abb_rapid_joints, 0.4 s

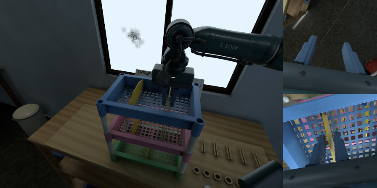R joints 105 59 -90 116 -78 97 -85, 398 -240 377, 1 0 -100, 60 80 1, 16. L joints 126 65 -114 113 -73 93 -65, 401 303 392, 1 0 -100, -94 35 -1, 50. Torso joints 483. Base. Head -22 37. Camera 110 -32 665, 75 -29 -60, -37 -93 0
T_ROB_R: MoveAbsJ [104.5,58.5,-90.4,115.9,-78.1,97.1,-85.1], vmax, fine, tool0;
T_ROB_R: g_MoveTo 15.9;
T_ROB_L: MoveAbsJ [126.2,64.7,-114.0,112.8,-73.4,92.7,-65.3], vmax, fine, tool0;
T_ROB_L: g_MoveTo 50.2;
Set_torso [482.8];
Set_base [0.0,0.0,0.0];
Set_head [-21.5,36.7];

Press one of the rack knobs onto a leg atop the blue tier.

T_ROB_R: MoveAbsJ [107.8,58.2,-87.6,113.8,-74.2,101.8,-85.2], vmax, fine, tool0;
T_ROB_R: g_MoveTo 45.9;
T_ROB_L: MoveAbsJ [126.2,64.6,-114.0,112.8,-73.4,92.7,-65.3], vmax, fine, tool0;
Set_base [0.1,0.1,0.0];
